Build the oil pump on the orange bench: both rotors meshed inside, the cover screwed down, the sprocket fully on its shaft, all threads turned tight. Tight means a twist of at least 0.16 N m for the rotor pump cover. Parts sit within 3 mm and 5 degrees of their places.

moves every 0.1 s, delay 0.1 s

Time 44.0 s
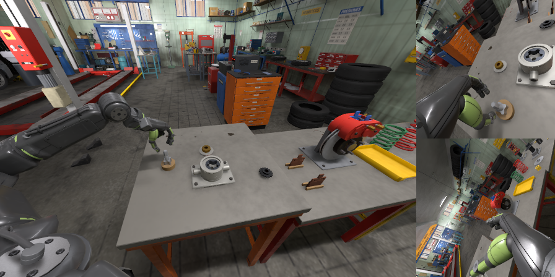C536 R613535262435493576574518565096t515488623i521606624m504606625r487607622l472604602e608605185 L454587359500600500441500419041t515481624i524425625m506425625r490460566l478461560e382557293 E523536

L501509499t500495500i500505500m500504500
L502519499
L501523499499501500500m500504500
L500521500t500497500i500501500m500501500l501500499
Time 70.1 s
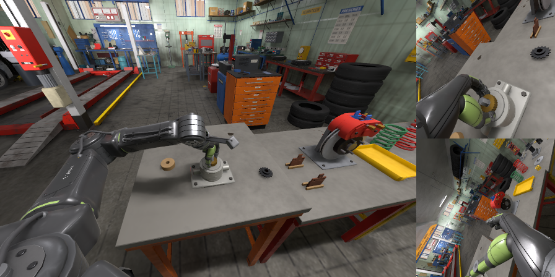C536 R613534262435492576574518565096t515488623i521606624m504606625r487607622l472604602e608605185 L502595347500600500457500410035t517479624i523428626m505429625r491459558l479459552e416564325 E523536

L499500499500542500500
L499500498500542500500
L500500498500540500500t497470490r500499499l500500499
L500499498500536500500
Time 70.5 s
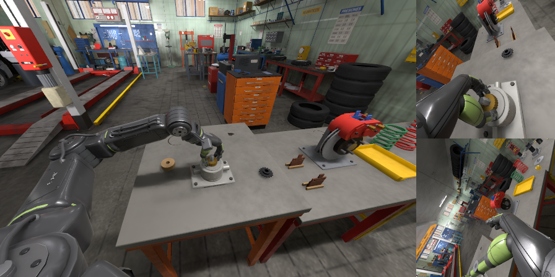C536 R613534262435493576574518565096t515488623i521606624m504606625r487607622l472604602e608605185 L502595347499600500413499450034t523478624i525428626m504430625r490458557l478458551e409565321 E523536

L500499497500529500500t491471491i497519495r500499499
L500499496500516499500
Lt485472491m502511496
hold
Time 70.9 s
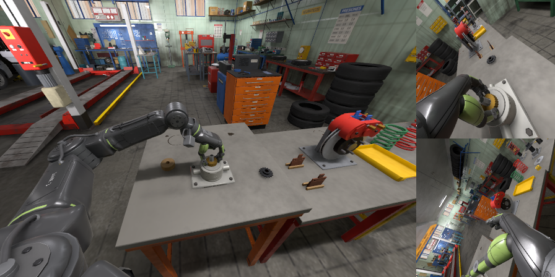C536 R613534262435493576574518565096t515488623i521606624m504606625r487607622l472604602e608605184 L502595347500600500404500473034t524478624i523428626m504430625r490457556l478458551e408566321 E523536

Lt485472490i499519495m502513495
Lt494481495i500512497m501509497
Lt498496499i500503499m500503499
L499500499500502501500t501502500i500498500m499499500
Lt500504500i499496500m500497500
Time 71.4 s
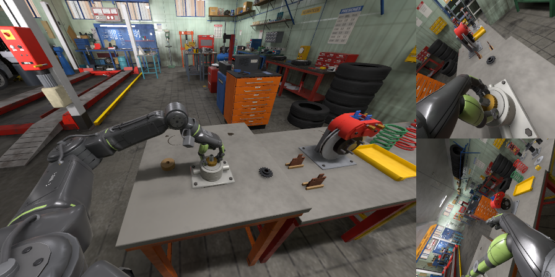C536 R613534262435492576574518565096t515488623i521606624m504606625r487607622l472604602e608605185 L502595347500600501403500474036t524479624i523426626m504429625r490457556l478458551e408566321 E523536

Lt499507500i500494500m500494500r500500501l500500501
L499499499t494508500i500492500m501491500r500500503l500501504
Lt493505500i501496500m502493500r500501504l501503504
Lt494502500i501499500m502497500r500502506l500501504
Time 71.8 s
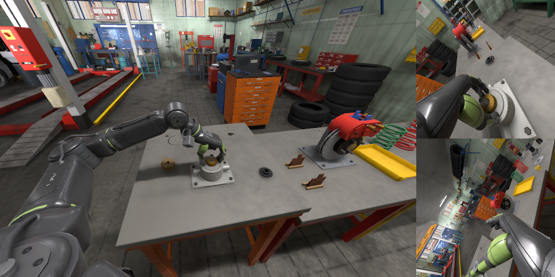C536 R613534262435492576574518565096t515488623i521606624m504606625r487607622l472604602e608605185 L502595346500600500403500475052t520487624i523419626m505420625r490458559l478460554e409566321 E523536

L499496500t496504500i500497500m501496500r500501504l500500502
L499486500i500497500r500499503l500500502e502492502
L500476500t498507500i500493500m500493500r500500502e502487503
L502470499500501500500t499510500i500490500m500490500r500500502l501500502e506488505
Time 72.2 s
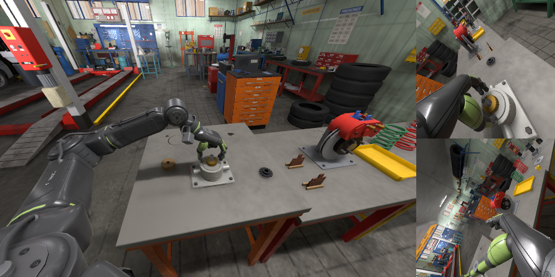C536 R613534262435492576574518565096t515488623i521606624m504606625r487607622l472604602e608605185 L502589347500600501403500475061t516491624i524415626m506415625r490458563l478460557e409563322 E523536

L508470499500502500500
L524474500500504500500r500500502l500500502
L538483501500505500500t500502500r500501501
L548498501500506500500r500501501
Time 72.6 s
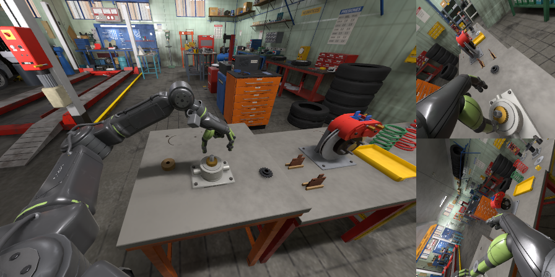C536 R613535262435492576574518565096t515488623i521606624m504606625r487607622l472604602e608605185 L514579347500600500402500481077t515499624i523407626m506407625r490459566l478461559e421559328 E523536

L551512501500506500500l501500501
L552519500500506500500
L550522500500506500500e545505508
L550524500500506499500
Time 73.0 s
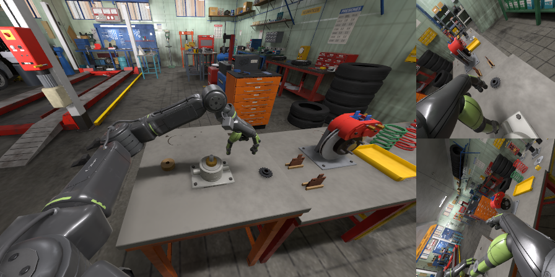C536 R613534262435493576574518565096t515488623i521606624m504606625r487607622l472604602e608605185 L535586347499600499401499490078t515500624i523407626m506407625r490460566l479461560e441561333 E523536

L547524501501505499500
L545528501501505499500
L537530501501504499500
L525526500
